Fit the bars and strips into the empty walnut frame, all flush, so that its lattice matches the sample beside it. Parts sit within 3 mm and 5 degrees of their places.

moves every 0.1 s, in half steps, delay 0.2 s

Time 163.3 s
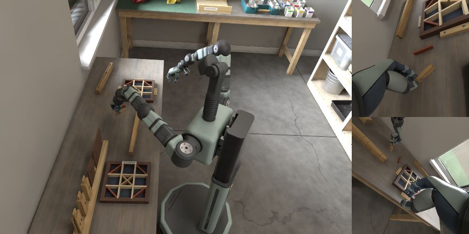C544 R512767614500600500401500516016t513525604i520554605m506554605r492534555e574678570 L428799567513598489573483434004t512470604i520454606m505453605r492464547e479734499

B507476500
B509466500
B511458500
L504498501498500501500 B513452500
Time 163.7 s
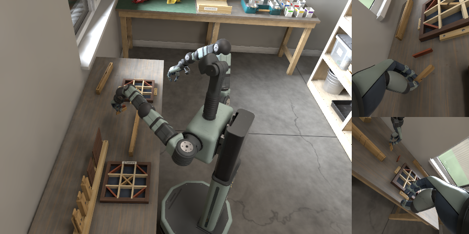C544 R513766618500600501401500516016t513525604i520554605m506554605r492534555e575678575 L429799571513599489573483433004t512470604i520454606m505453605r492464547e480734504

B514447500
B515443500
B516442500
B516442500
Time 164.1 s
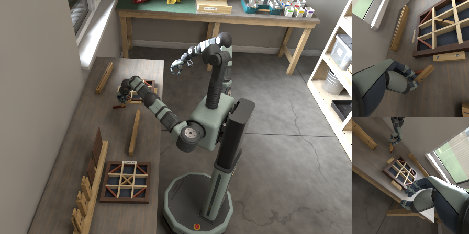C544 R518767640500600500401500516016t513525604i520554605m506554605r492534555e580678596 L434799592513598488573482434004t512470604i520454606m505453605r492464547e486735525

B515443500
B514446500
B513450500
B512457500
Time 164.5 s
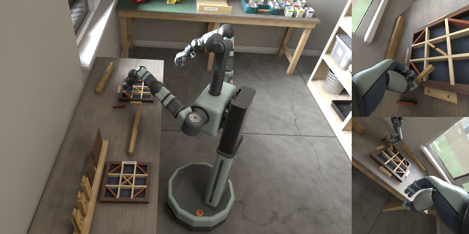C544 R525767666500600500401500516016t513525604i520554605m506554605r492534555e587678622 L440799619513598488573482434004t512470604i520454606m505453605r492464547e492735551

B510465500
B507474500
B504483500
Lt500490497
